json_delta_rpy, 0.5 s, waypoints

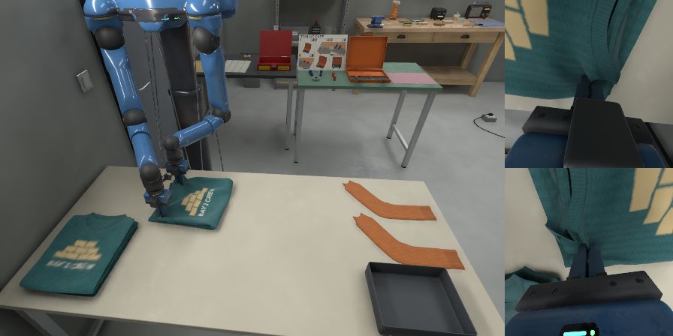R 525 63 26, 0 0 -100, 2 100 0, 8. L 321 73 25, 0 0 -100, -2 -100 0, 9. Base. Camera 1286 576 907, -78 -12 -62, -13 99 -3

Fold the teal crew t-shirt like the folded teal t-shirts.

{"right": {"position": {"x": 0.3, "y": -6.5, "z": -0.9}, "grip": 0.24}, "left": {"position": {"x": 0.0, "y": -7.5, "z": -2.0}, "grip": 0.27}, "base": {"forward": 0.1, "left": 0.1, "turn_left": 0.0}}
